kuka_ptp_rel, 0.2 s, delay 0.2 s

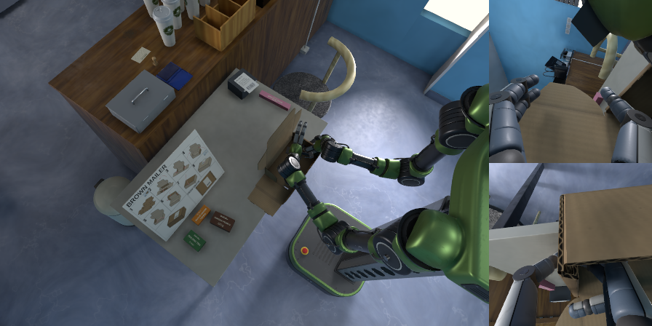R joints -20 -13 110 -47 -87 -59, 469 -190 810, 50 0 -87, 2 100 2, 4, tips 0 -9 142, 12 12 145, -12 11 145. L joints -25 8 85 49 -65 -57, 523 -180 929, 27 -96 7, -12 -11 -99, 93, tips 0 56 146, 12 -55 147, -12 -54 147. Torso joints 633. Base. Camera 389 567 2170, 19 -34 -92, -82 -57 4

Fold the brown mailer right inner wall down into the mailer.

R: GRIP(0.0)
R: SET_thumb({thumb_x 0.0, thumb_y -4.8, thumb_z 4.1})
R: SET_index({index_x 0.0, index_y 4.1, index_z 2.5})
R: SET_middle({middle_x 0.0, middle_y 4.0, middle_z 2.5})
L: PTP_REL {A1 0.86, A2 1.60, A3 -2.86, A4 0.07, A5 -2.20, A6 -3.33}
L: GRIP(94.0)
